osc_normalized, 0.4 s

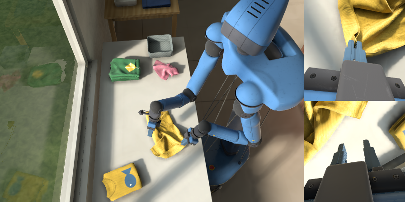R 543 42 139, 24 18 -96, 42 87 27, 38. L 354 145 96, 49 -8 -87, -18 -98 -1, 5. Base. Camera 641 850 1676, -8 -56 -83, -98 22 -5

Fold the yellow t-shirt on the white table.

[0.043, 0.140, -0.122, -0.054, 0.185, -0.286, 0.26, 0.000, 0.000, 0.000, 0.000, 0.000, 0.000, 0.86, 0.000, 0.000, 0.000]
